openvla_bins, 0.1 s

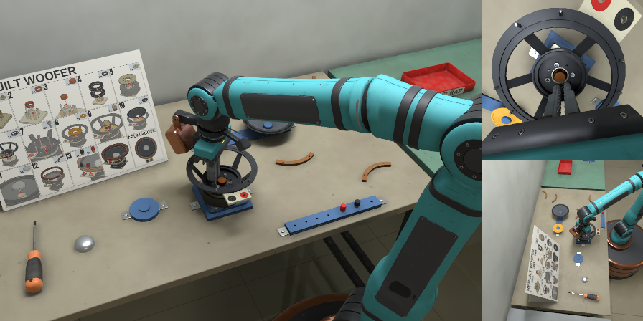R -67 32 1207, -3 75 66, -37 61 -71, 8. Camera 901, 3 -75 -66

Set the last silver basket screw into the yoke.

128 128 128 128 128 128 0
